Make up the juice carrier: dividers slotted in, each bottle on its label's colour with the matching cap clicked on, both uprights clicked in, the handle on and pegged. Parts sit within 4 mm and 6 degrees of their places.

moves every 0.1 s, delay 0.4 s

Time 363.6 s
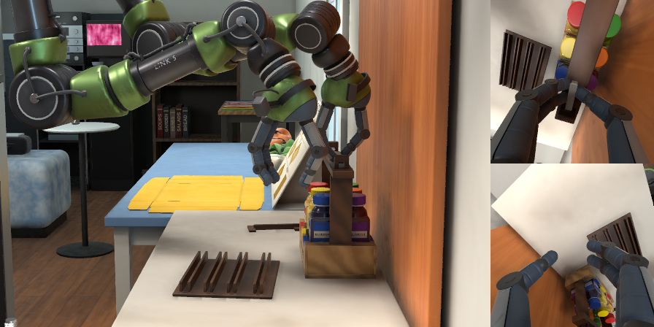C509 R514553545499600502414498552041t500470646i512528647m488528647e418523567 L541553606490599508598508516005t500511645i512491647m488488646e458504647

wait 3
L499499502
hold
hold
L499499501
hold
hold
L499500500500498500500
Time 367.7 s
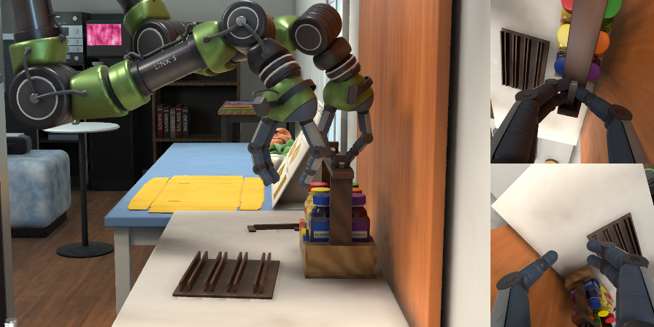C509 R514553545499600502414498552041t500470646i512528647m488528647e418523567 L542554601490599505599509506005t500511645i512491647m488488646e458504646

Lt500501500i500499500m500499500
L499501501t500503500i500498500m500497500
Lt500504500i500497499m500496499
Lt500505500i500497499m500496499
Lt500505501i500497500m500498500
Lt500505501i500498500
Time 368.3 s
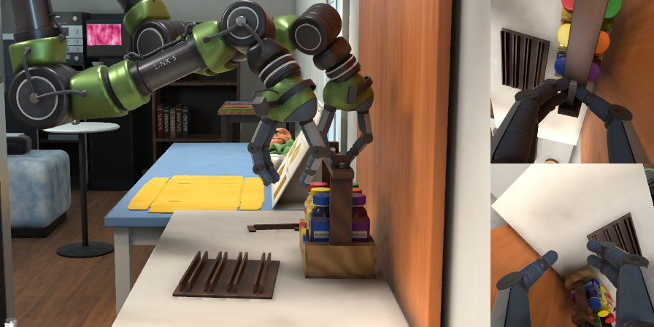C509 R514553545499600502414498552041t500470646i512528647m488528647e418523567 L542554601490599505599509506008t500512645i512488647m488487647e458504646

L499500503499501499500t500505501m500501500
L499500507497503498500t500505501m500501500
L500500513496505496500t500505501
L500499520495506495500
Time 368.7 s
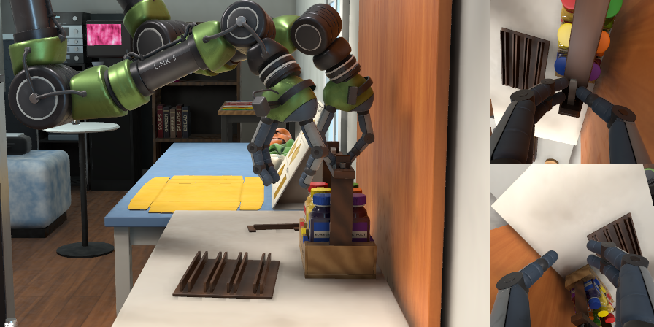C509 R514553545499600502414498552041t500470646i512528647m488528647e418523567 L542554601490599505599509506013t500515644i512485647m488483646e458504646

L498499522496506495500t500504501
L493499521
L489500517
L486499511t500499500i500498500
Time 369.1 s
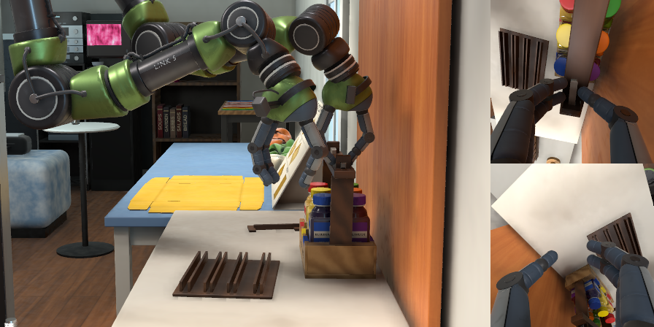C509 R514553545499600502414498552041t500470646i512528647m488528647e418523567 L542554603493600503600507503016t500518645i512485647m488484646e456507649

L487499506t500497500
hold
L493500500t500492498
L495501496t500490497
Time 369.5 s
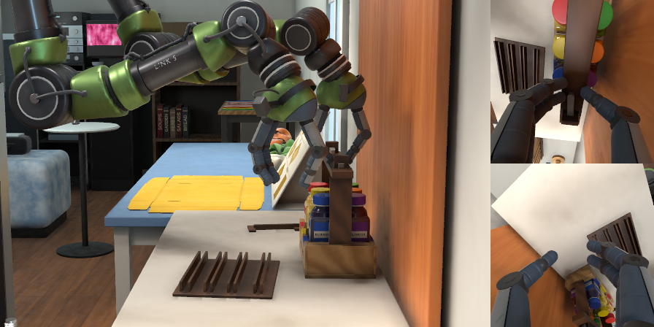C509 R514553546499600502414498552041t500470646i512528647m488528647e418523567 L540554608496600500600504498020t500521646i512485647m488484646e451511654

L495501492t500488497
L495501489t500487496
L495500488t500485496
L495500489t500484495
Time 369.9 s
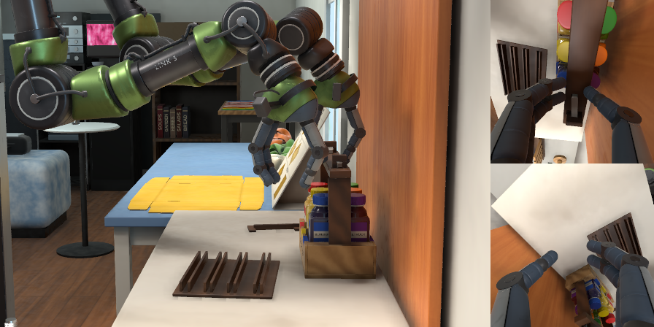C509 R515554545499600502414498552041t500470646i512528647m488528647e418523567 L539554609497600500600503498025t500525647i512483647m488484646e449512654

L496500491t500485495
L496501494t500486495
Lt500487496
hold
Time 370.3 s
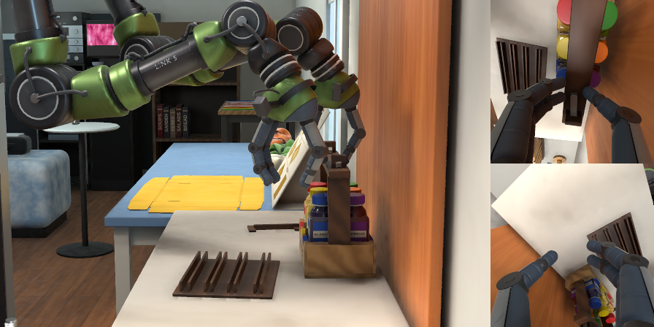C509 R514553546499600502414498552041t500470646i512528647m488528647e418523567 L539554606497600500600503498022t500522646i512483647m488484646e450511653

hold
hold
L495501496
L495501495t500492497
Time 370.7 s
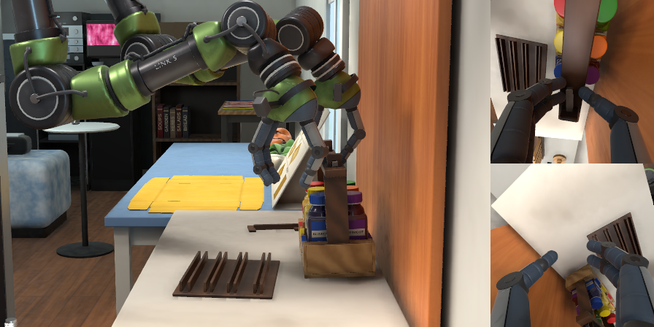C509 R514553546499600502414498552041t500470646i512528647m488528647e418523567 L539553605497600500600503498016t500517645i512483647m488484646e451510652

L495501493t500492498
L496501494
L496501494t500493498
L496502494
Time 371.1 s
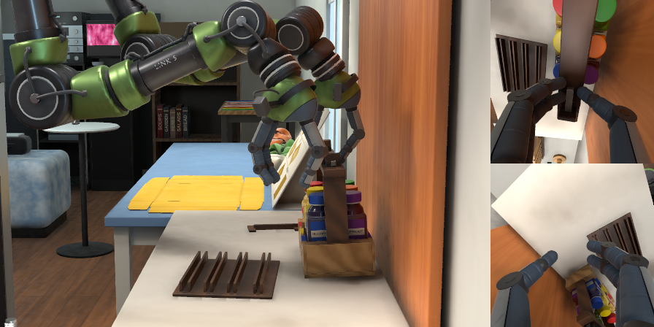C509 R514553546499600502414498552041t500470646i512528647m488528647e418523567 L539553605497600500600503498015t500516645i512483647m488484646e451510652

L495502494
L495501495
L495501496t500492497
L496500497
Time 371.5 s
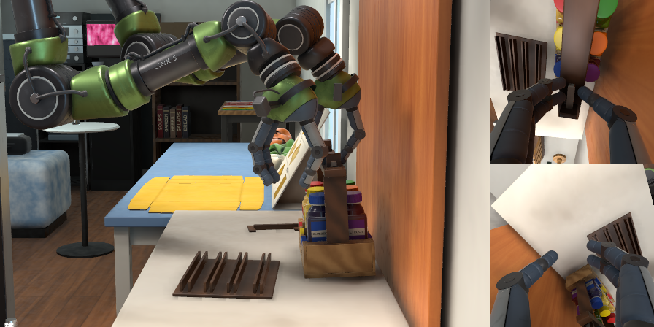C509 R514553546499600502414498552041t500470646i512528647m488528647e418523567 L539553603497600500600503498016t500517645i512483647m488484646e451510651

L500495501
L504488504t500492497
L507482506
L509480505t500498499
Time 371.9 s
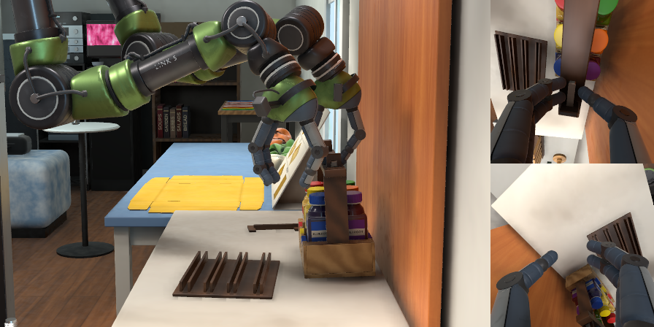C509 R514553546499600502414498552041t500470646i512528647m488528647e418523567 L538553602497600500600503498017t500517645i512483647m488484646e451510650

L507486504t500505502m500499500
Lt500507502
Lt500506502
L500498501
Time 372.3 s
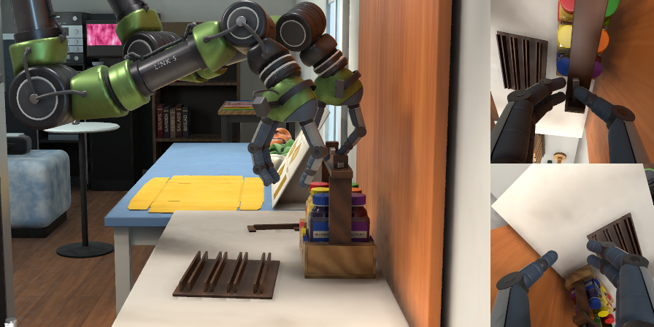C509 R514553545499600502414498552041t500470646i512528647m488528647e418523567 L540550603496600500600504498010t500510643i512483647m488484646e453508650

hold
hold
L494500508
L489502515
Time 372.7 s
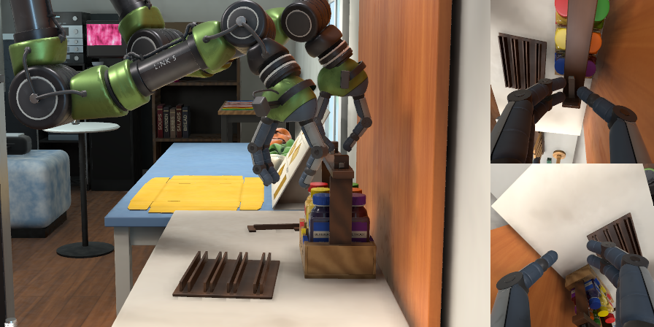C509 R514553545499600502414498552041t500470646i512528647m488528647e418523567 L541548603496600500600504498017t500517645i512483647m488483646e454508650

L485506521
L485508521
L489512516
L493514509
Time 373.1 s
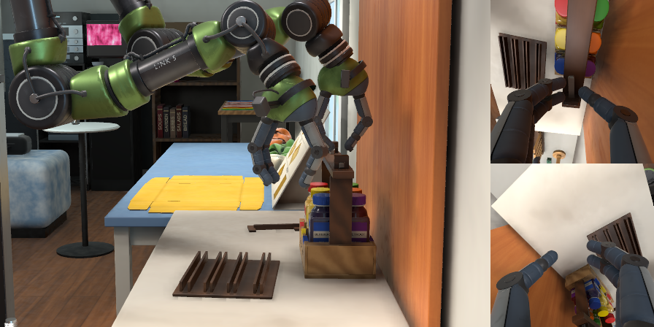C509 R514553545499600502414498552041t500470646i512528647m488528647e418523567 L541548604496600500600504498018t500518645i512483647m488483646e453509651

L497512502
L498509498
hold
hold
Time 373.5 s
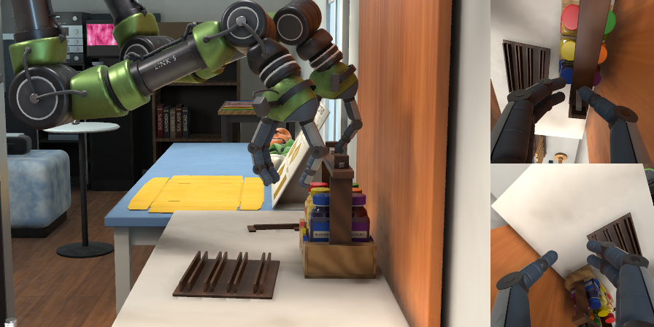C509 R514553546499600502414498552041t500470646i512528647m488528647e418523567 L537550610496600500600504498018t500518645i512483647m488483646e449512655

hold
hold
hold
L499500499
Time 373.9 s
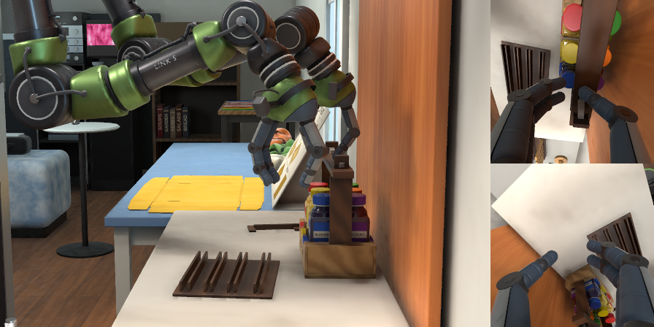C509 R514553545499600502414498552041t500470646i512528647m488528647e418523567 L537553609496600500600504498018t500518645i512483647m488483646e449512655

L499500497
L499500495
L500500495
L500500495
L500500495
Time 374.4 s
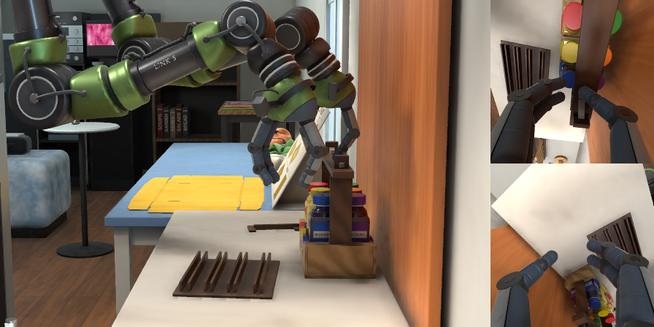C509 R514553545499600502414498552041t500470646i512528647m488528647e418523567 L537554609496600500600504498018t500518645i512483647m488483646e449512654

L501499494
L501499494
L501499494
L500499495
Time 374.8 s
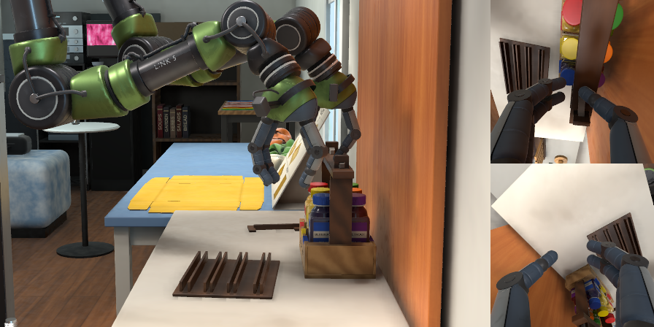C509 R514553545499600502414498552041t500470646i512528647m488528647e418523567 L537554607496600500600504498018t500518645i512483647m488483646e449512653

L499499496
L499499496
hold
hold
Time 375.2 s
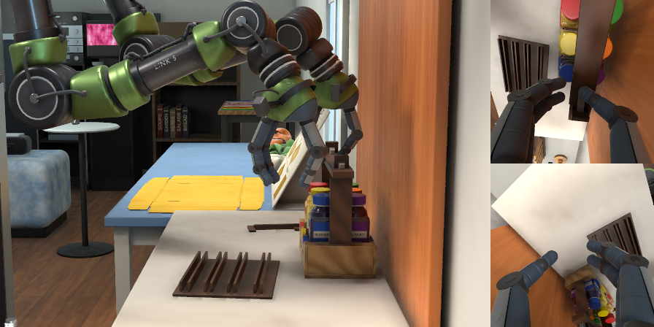C509 R514553545499600502414498552041t500470646i512528647m488528647e418523567 L538554605496600500600504498018t500518645i512483647m488483646e450511652

hold
hold
L503492504
L507486507
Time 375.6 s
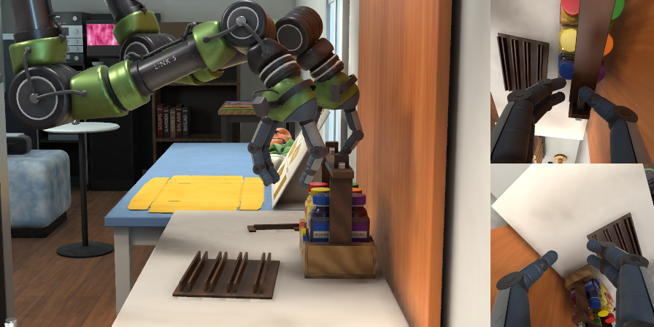C509 R514553545499600502414498552041t500470646i512528647m488528647e418523567 L538554604496600500600504498018t500518645i512483647m488483646e451510652

L510481507
L510481505
L507485503
hold
hold
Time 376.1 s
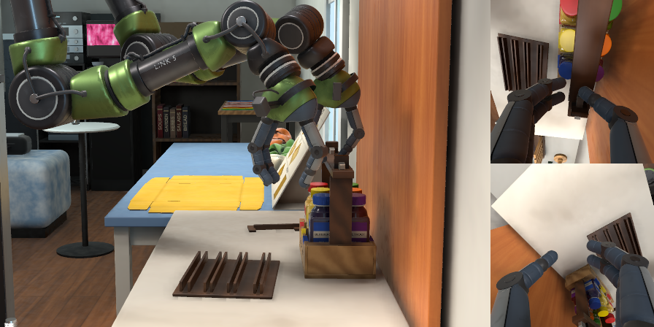C509 R514553545499600502414498552041t500470646i512528647m488528647e418523567 L539552605496600500600504498018t500518645i512483647m488483646e452510651

hold
hold
hold
R501496510499503498500t500505500i500495500m500495500 L495500512501498502500
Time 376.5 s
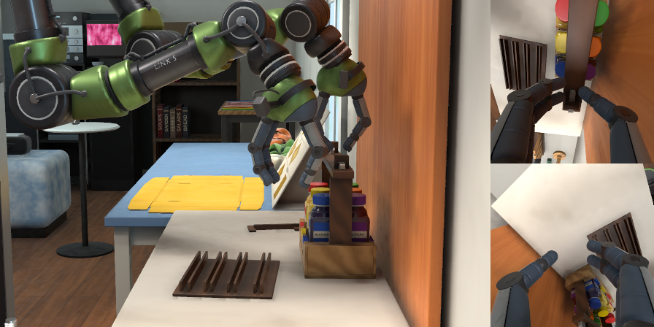C509 R514553545499600502414498552041t500470646i512528647m488528647e418523567 L541548605496600500600504498018t500518645i512483647m488483646e454508651

R505492522499508496500 L490500524502496504500
R511486540501516493500t500505500i500495500m500495500 L481503543502493503500
R518480555503523492500t500505500i500495500m500495500 L472505558500490501500
R526476566504530494500t500505500i500495500m500495500 L463509568498489497500
R534475572504535498500t500505500i500495500m500495500 L456511572496489494500
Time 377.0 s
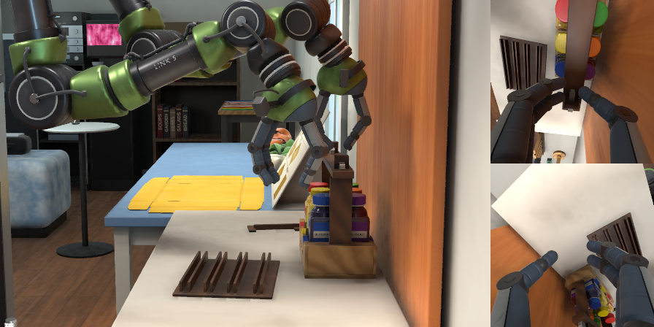C509 R515553546500600502415499553037t500473646i512526647m488526647e418524567 L541547607495600501600505499018t500518645i512483647m488483646e453509652

R542477574502537502500t500505500i500495500m500495500 L450513571495490492500
R547481574500538504500t500505500i500495500m500495500 L447513569496491491500
R546487571499539503500t500505500i500495500m500495500 L448510564499492493500
R541493564499538500500t500505500i500495500m500495500 L452506557502492497500
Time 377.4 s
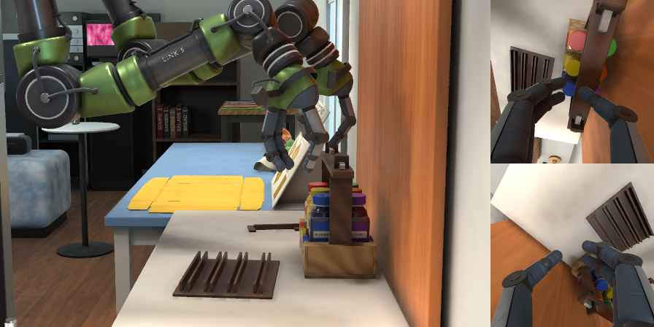C509 R521548562507600504430502572025t500479645i512521647m488520647e425522570 L533549623495600500600505509018t500518645i512483647m488483646e442517663

R529502550500536496500t500505500i500495500m500495500 L462503545503492501500
R518509534502532492500t500505500i500495500m500495500 L472501532504493505500
R508513518502525492500t500505500i500495500m500495500 L483500518
R503513508502517493500t500505500i500495500m500495500
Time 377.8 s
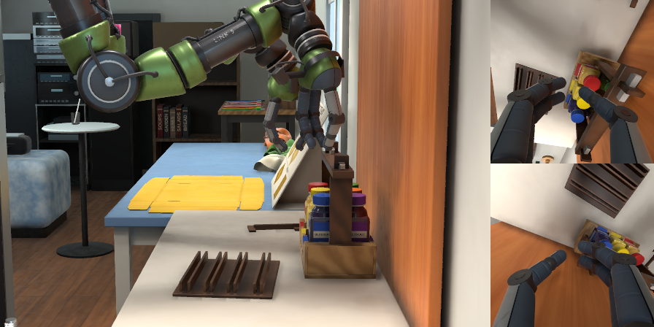C509 R535543584505600502464500593013t500485645i512515647m488515647e448514581 L518553644504600496598497518018t500518645i512483647m488483646e419524675

Rt500505500i500495500m500495500
Rt500501500i500499500m500499500
Rt500506497i500495498m500495498
Rt500513493i500490495m500489495
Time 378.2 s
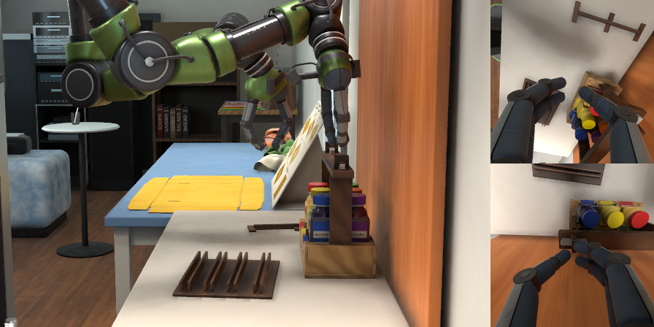C509 R541545596512599500496501600002t500491646i512509647m488509647e454510585 L509554654501600499597499525018t500518645i512483647m488483646e414524678

R499500500t500519489i500485492m500484492
Rt500515492i500487494m500487494 L499500500
Rt500508496i500493497m500493497
R499502499t500501500i500499500m500499499
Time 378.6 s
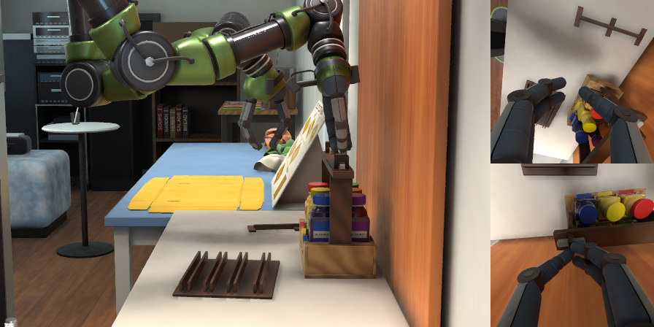C509 R541547596514599500502500600000t500495644i512505646m488505646e454510585 L509554655500600500597500525018t500518645i512483647m488483646e414524677

R499504500t500498501i500501501m500501501
R499506500m500501500 L499499500
R499506500
R499506500
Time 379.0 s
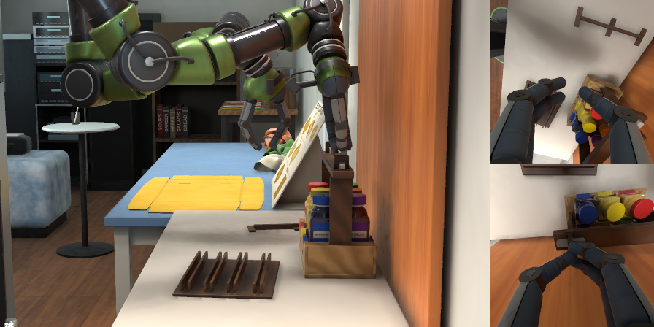C509 R541547596514599500502500600000t500498643i512504645m488504646e454510585 L509554655500600500597500525018t500518645i512483647m488483646e414524678

R499507500t500504498i500496498m500496498
R499509500t500515492i500487494m500487494
R499511500t500524484i500479488m500479488
R499513499t500524484i500478487m500479488
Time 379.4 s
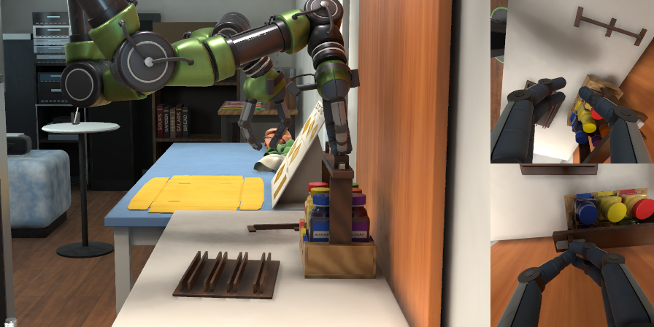C509 R541549596514599500502500600000t500497644i512505646m488505646e453510585 L509554655500600500597500525018t500518645i512483647m488483646e414524678

R499511499t500519488i500482490m500482490
R499510498t500515491i500485492m500485492
R498509497i500484492
R498510496t500515491m500484492
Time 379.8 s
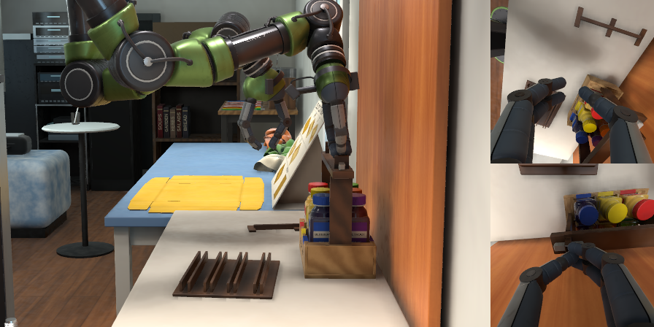C509 R541551597514599500501500600000t500502640i512502644m488502644e453510585 L509554655500600500597500525018t500518645i512483647m488483646e414524677

R498511496t500515490i500483491m500483491
R498513495
R500500498500500500500t500516489i500482490m500482490
R500500498
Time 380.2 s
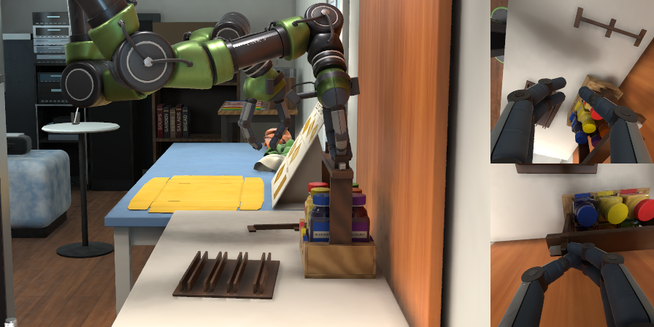C509 R541552597515599500501500600000t500504640i512502644m488502644e453510585 L509554655500600499597500525018t500518645i512483647m488483646e414524678

Rt500517488m500481489
hold
hold
hold
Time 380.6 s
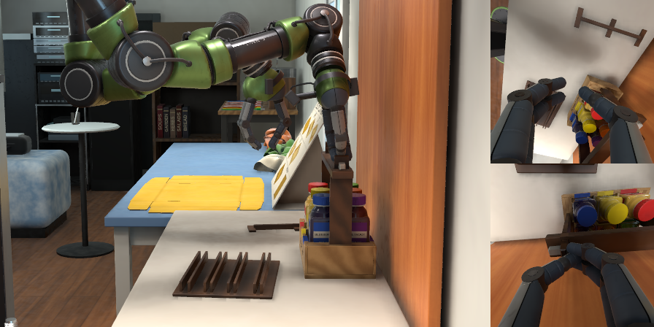C509 R542552597515599500501500600000t500504640i512501644m488502644e453510586 L509554655500600499597500525018t500518645i512483647m488483646e414524677

R499494497i500482490
R499488497
R499483497
R499481498
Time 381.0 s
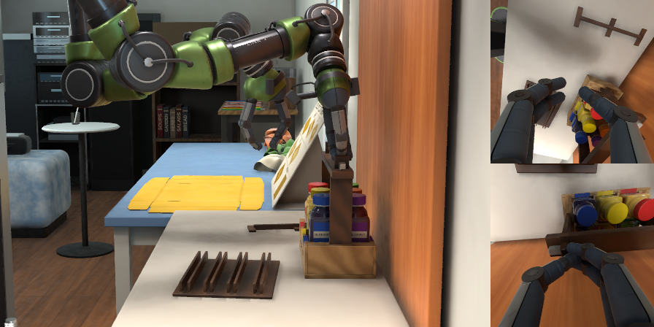C509 R542552597515599500501500600000t500504640i512501644m488501644e453510586 L509554655500600500597500525018t500518645i512483647m488483646e414524677

R499485499t500516489i500482491m500483491
Ri500483491
Rt500517488i500483490m500482490
R499498500i500482490
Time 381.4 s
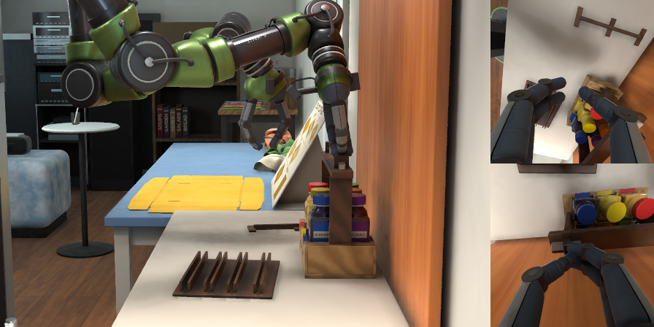C509 R542549597515599500502500600000t500504640i512501644m488501644e454510586 L509554655500600500597500525018t500518645i512483647m488483646e414524677

hold
Rt500513491i500486492m500486492
R498498500501500500500t500508495i500491496m500491496 L498500501
R498494501503499499500t500502498i500496498m500496498 L496500508500498500500
